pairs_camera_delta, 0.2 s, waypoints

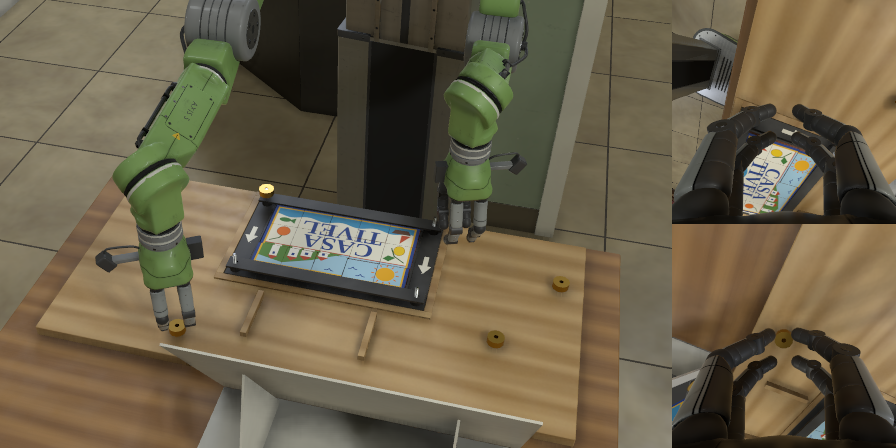R -237 129 1271, -1 74 67, -27 -65 71, 17, tips 19 -17 147, 18 16 147, -18 16 146, -18 -17 147. L 194 7 1381, -2 74 67, 12 67 -73, 17, tips 19 16 146, 18 -17 147, -18 -16 147, -18 17 147. Base. Camera 1004, 1 -75 -66

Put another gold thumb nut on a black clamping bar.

R: position x=+0 y=+2 z=-1 rotation rx=-0.6 ry=+0.1 rz=-0.1 index index_x=+0 index_y=+0 index_z=+0 middle middle_x=+0 middle_y=+0 middle_z=+1 ring ring_x=+0 ring_y=+0 ring_z=+0 | L: position x=+63 y=+22 z=-17 rotation rx=-0.5 ry=-9.2 rz=-9.3 grip=+1 thumb thumb_x=+0 thumb_y=+0 thumb_z=+0 index index_x=+0 index_y=+0 index_z=+0 middle middle_x=+0 middle_y=+0 middle_z=+0 ring ring_x=+0 ring_y=+0 ring_z=+0 | base forward=+0 left=+0 turn_left=+0.0
